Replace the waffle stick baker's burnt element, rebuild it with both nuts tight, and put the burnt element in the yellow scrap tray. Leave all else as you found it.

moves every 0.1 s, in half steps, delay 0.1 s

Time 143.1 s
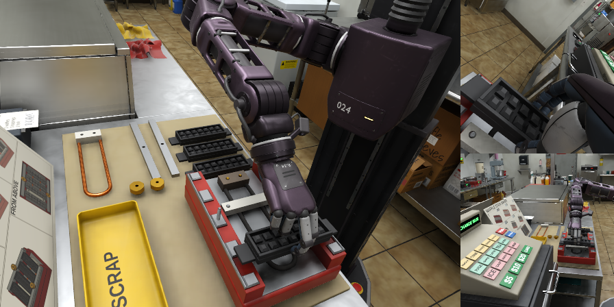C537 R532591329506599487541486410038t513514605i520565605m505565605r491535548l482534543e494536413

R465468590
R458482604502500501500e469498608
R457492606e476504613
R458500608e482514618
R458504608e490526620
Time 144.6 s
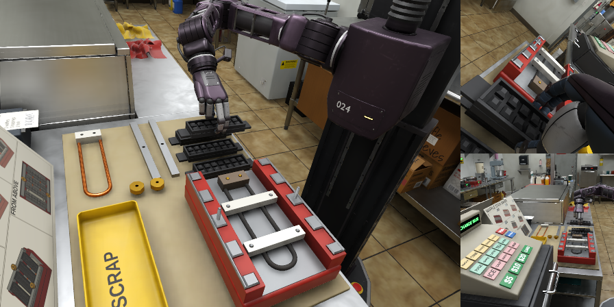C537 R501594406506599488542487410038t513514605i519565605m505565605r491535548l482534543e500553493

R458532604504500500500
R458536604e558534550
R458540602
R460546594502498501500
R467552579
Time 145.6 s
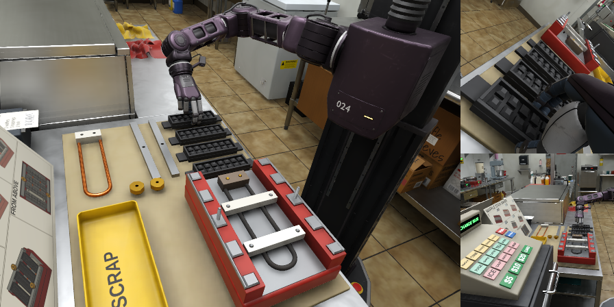C537 R486615443506599490542488410038t513514605i520565605m505565605r491536547l482534543e519562510

R501500498t500497500i500503500m500503500r500499500l500499500
Rt500495500i500505500m500505500
Rt500491499i500509500m500508500r500500502l501499503
Rt500494500i500506500m500505500r500499505
Rt500498500i500501500m500501500r500500504l500501504
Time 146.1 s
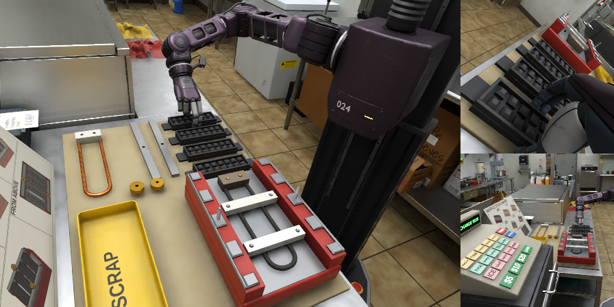C537 R486615443506599490542489410055t513506604i520574605m505573605r492534549l482533545e519562510

Ri500497500m500498500r500500503l500500504
Rt500502500r500500502
R501500498
Rr500500502l500500501
Rt500501500
Rr500500502
Rl501500501
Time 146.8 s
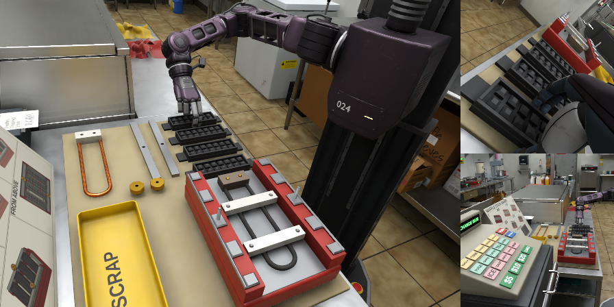C537 R486615443506599490542489410051t513507604i520571605m505571605r492534555l482533549e519562510

hold
R501488496
R501470496
R506458483t500510500i500495500m500490500
R516458459502500501500
R529464430t500505500i500495500m500495500
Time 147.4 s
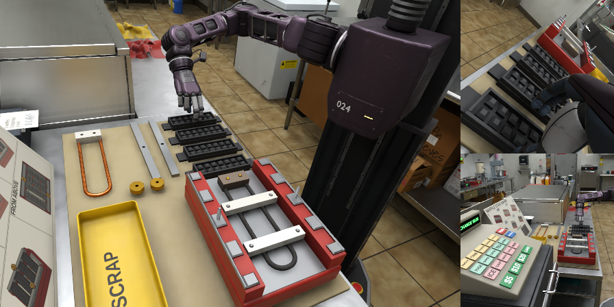C537 R487608439505599490542489410040t513514605i520568605m505564605r492534555l482533550e518561510

R538468407502500501500t500504500i500495500m500497500
R542472396502500501500i500495500
R544476393t500504499i500498500m500497499
R544480393501502503500t501518495i499491498m500490497r500500498l500500498
R545480389t500501500i500499500m500499500r500499500l500500499
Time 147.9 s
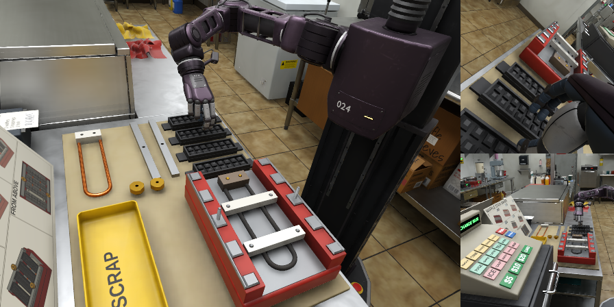C537 R497601414504600493542492410027t513521604i520561605m505559604r492534555l482533550e505556499

R546480391501500503500t500496501m500502501r500500501l500499500
R546482391r500500501l500500501
R547484390502500501500e443464397
R544486391502502501500
R544486391501502503500
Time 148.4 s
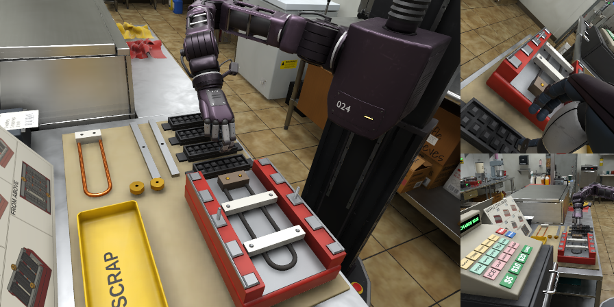C537 R508597387503600495542494409031t513517605i520561605m505561605r492534555l482533550e490548475

R544488391
R545490389499500502500e480466379
R544494391501500503500
R541498400
R532504422
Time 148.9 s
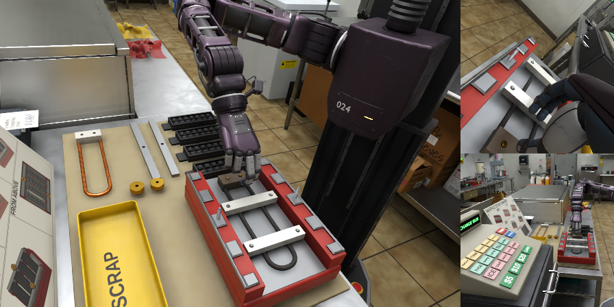C537 R517595363502600497542496409031t513517605i520561605m505561605r492534555l482533550e486542450

R521506450499502502500
R511504478
hold
hold
hold
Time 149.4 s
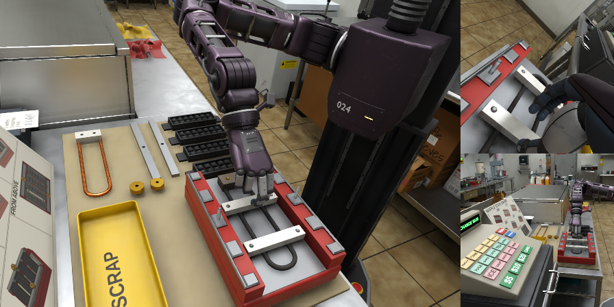C537 R521596354501600497541497409031t513517605i520561605m505561605r492534555l482533550e486541437

hold
R501514498
R500528500
R502532501
R502526501
hold
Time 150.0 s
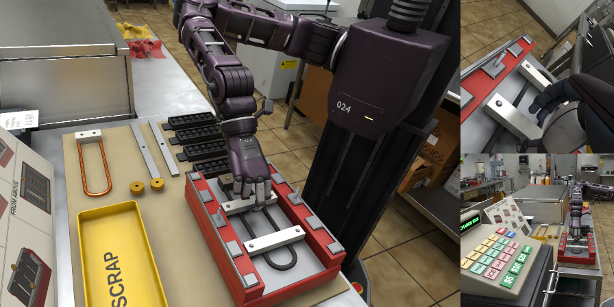C537 R521601354501600497542497409031t513517605i520561605m505561605r492534555l482533550e486544436

hold
R503500499
Rt500506500i500495500m500495500
hold
Rt500506500i500495500m500495500
Rt500505500i500495500m500495500
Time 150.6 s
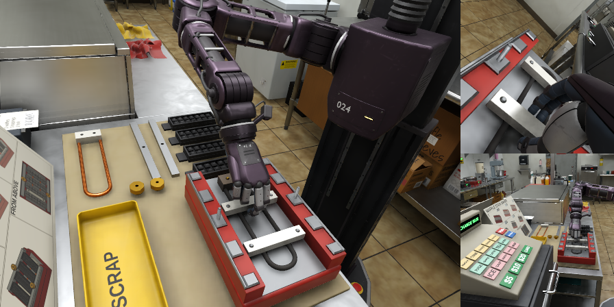C537 R521603354501600497541497409024t513521605i520558605m505558605r492534555l482533550e486544436

Rt500504500i500495500m500495500
Rt500504500i500495500m500495500
Rt500503499i500498499m500498499
Rt501511497i499496499m500496498r500500499l500500499
Rt502518494i499493497m500493496r500500497l500500498
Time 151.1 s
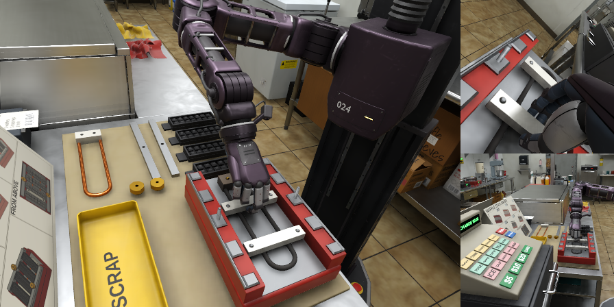C537 R521603354501600497541497409017t513524605i520553605m505554606r492534555l482533550e486544436

Rt502519493i499492497m500492496l501500498
R502494501i499490497m499491496l501500498
R502488501r500500498l501501498
R503480499r500500498
R503472499r500500498l500500498
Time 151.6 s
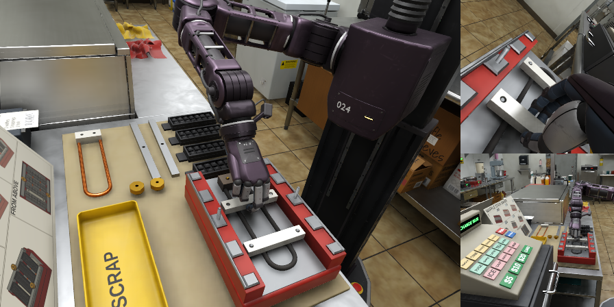C537 R520601354501600497541497409015t513526604i520553605m505553605r492534552l483533547e486544436

R504472500
Rr500500498l500500498
hold
hold
R487482510500508500500r500501498l500501499e500488517
R472468521500518500500e499478540
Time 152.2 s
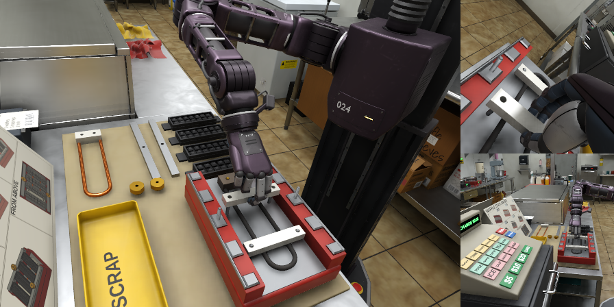C537 R521597354501600497541497409015t513526604i520553605m505553605r492534549l482534544e486541438

R449468543500532500500e499480568
R430482559501542498500e500494588
R416492566501548498500
R413500569500550500500
R416506566500550500500
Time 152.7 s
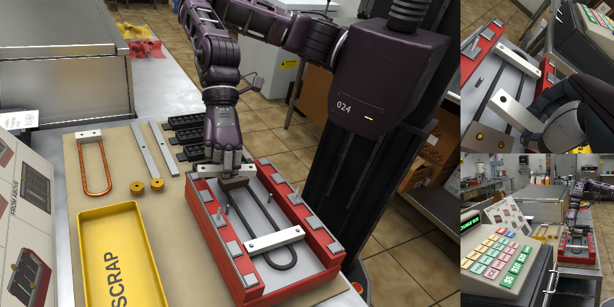C537 R504592367501600496510496401015t513526604i520553605m505553605r492535548l482535544e487540458

R416510568500552500500
R416514568502550501500
R416516566502550501500
R416520566500550500500
R417522564500550500500e520518553
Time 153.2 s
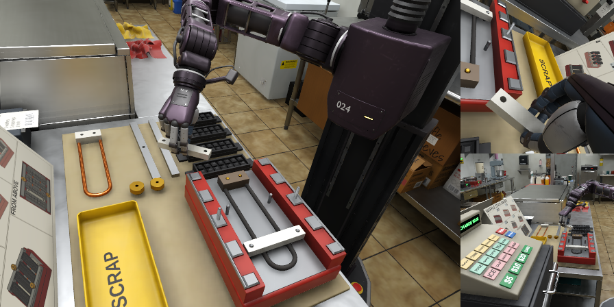C537 R483596384500600496466496406015t513526604i520553605m505553605r492535548l482535544e491547477

R417522564500548500500e519514544
R417524564500548500500
R416528566500550500500
R416530566502550501500
R418534563501548503500
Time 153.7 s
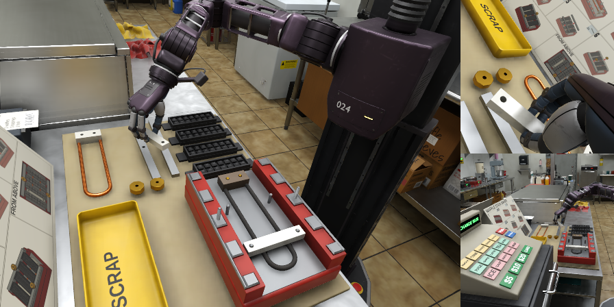C537 R461602402499600495430496429015t513526604i520553605m505553605r492535548l482535544e495551486

R424538558499546502500
R436544550500538500500
R450546541500530500500t501517495m500491497r500501499l500501499
R472538521501518503500
R491528507t500513496i499492497m500493497
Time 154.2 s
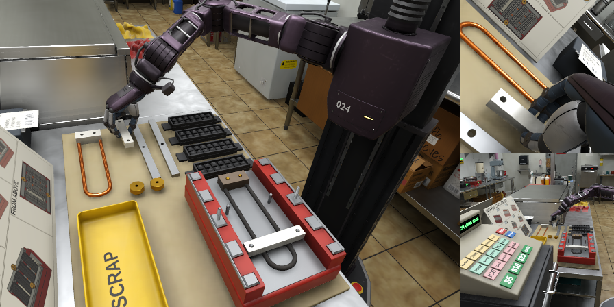C537 R445613415498600496410496456015t513525604i520553605m505553605r492535547l482535543e496554486

R500516500t500505499i500498499m500498499r500500501l500499500
R503506499500500500500t500499500i500502500m500501500r500499501l500499501
Rt501497500i500504501m500504500
Rt501495500i500505500m500505500
Rt501492500i500507500m500507500r500499502l501499502
